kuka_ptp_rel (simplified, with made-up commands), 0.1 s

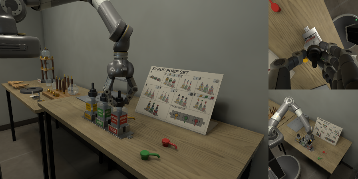R joints -23 65 -62 122 64 63 94, 444 -214 153, 0 0 -100, -93 36 0, 40, tips 0 -30 176, 30 25 177, 0 33 179, -30 24 177. Torso joints 923. Base. Camera 88 -882 381, 52 82 -23, 85 -53 3

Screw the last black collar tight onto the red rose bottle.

PTP_REL {A1 -0.09, A2 0.00, A3 0.01, A4 0.02, A5 0.04, A6 -0.09, A7 -0.08}
GRIP(25.2)
SET_thumb({thumb_x 0.0, thumb_y -3.3, thumb_z 1.0})
SET_index({index_x 0.0, index_y 1.1, index_z 0.0})
SET_middle({middle_x 0.0, middle_y 4.8, middle_z 1.8})
SET_ring({ring_x 0.0, ring_y 1.1, ring_z 0.0})
